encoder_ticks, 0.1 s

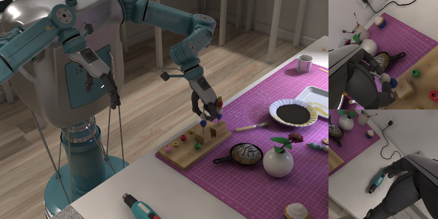R joints 113 48 -69 137 78 -103 84, 429 -164 279, 0 0 -100, 100 0 0, 96, tips 15 -12 123, 21 106 124, 4 106 125. L joints 83 35 -74 108 42 -83 65, 575 115 107, 0 0 -100, -100 7 0, 7, tips 18 -31 107, 18 -62 108, 6 -44 63. Torso joints 200. Camera 1152 -681 828, -56 60 -57, 74 67 -4
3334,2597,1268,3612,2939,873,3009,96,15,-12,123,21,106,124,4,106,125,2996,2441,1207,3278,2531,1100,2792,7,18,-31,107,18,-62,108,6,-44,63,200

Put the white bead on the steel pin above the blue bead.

3334,2597,1268,3612,2939,873,3009,96,15,-12,123,21,106,124,4,106,125,2986,2441,1202,3276,2519,1109,2794,0,18,-34,105,18,-58,106,6,-44,63,200
